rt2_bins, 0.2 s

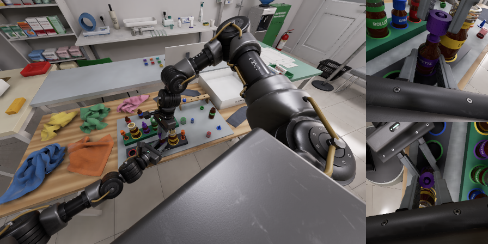R 447 -152 122, -2 34 -94, 100 6 0, 24. L 445 -147 52, 37 -88 -31, -92 -38 0, 31. Base. Head -36 51. Camera 112 -45 636, 51 -37 -78, -59 -81 0

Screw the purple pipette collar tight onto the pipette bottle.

0 128 128 124 128 128 128 223 128 128 128 128 128 128 206 128 128 128 128 128
